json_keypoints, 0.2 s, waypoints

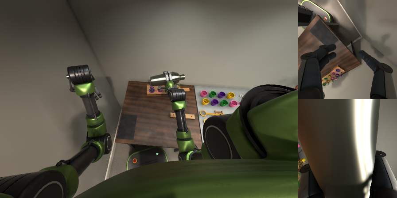R 590 -278 290, 100 -10 0, 0 0 100, 35, tips 0 -36 143, 12 16 143, -12 17 143. L 536 200 322, 0 0 -100, 90 43 0, 56, tips 0 37 146, 12 -35 146, -12 -35 146. Base. Head -15 60. Camera 98 -18 885, 48 -13 -87, -27 -96 0
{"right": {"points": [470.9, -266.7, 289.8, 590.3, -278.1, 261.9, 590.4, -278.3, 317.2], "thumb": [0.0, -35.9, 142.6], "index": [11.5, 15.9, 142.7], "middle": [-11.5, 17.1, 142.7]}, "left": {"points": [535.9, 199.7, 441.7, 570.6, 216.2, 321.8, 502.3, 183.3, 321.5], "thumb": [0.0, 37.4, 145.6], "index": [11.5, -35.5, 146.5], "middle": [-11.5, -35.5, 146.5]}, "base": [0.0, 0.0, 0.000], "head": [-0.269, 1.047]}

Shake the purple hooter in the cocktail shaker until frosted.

{"right": {"points": [474.3, -227.2, 290.6, 594.2, -228.2, 270.1, 594.3, -228.4, 310.5], "thumb": [0.0, -0.3, 131.7], "index": [11.5, -9.4, 132.0], "middle": [-11.5, -11.1, 130.3]}, "left": {"points": [535.6, 197.2, 442.1, 570.4, 214.1, 322.4, 502.0, 181.2, 321.9], "thumb": [0.0, 37.4, 144.9], "index": [11.5, -36.4, 146.4], "middle": [-11.5, -36.4, 146.4]}, "base": [0.0, -0.2, 0.000]}
